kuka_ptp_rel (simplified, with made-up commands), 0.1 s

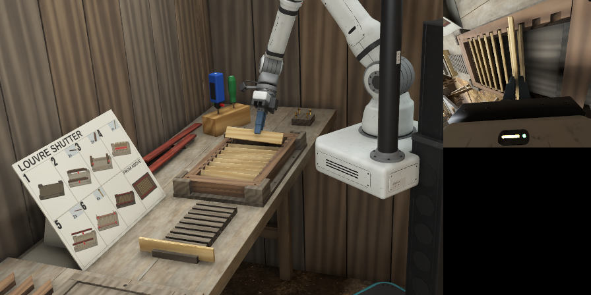R joints -13 34 123 48 44 -62, 423 205 96, -26 47 -84, 47 -70 -54, 7. Torso joints 529. Base. Camera -1087 1289 769, 79 -49 -36, -55 -83 -7

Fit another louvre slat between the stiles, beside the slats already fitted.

PTP_REL {A1 2.34, A2 1.53, A3 -1.89, A4 -0.69, A5 2.90, A6 -1.12}
GRIP(0.0)
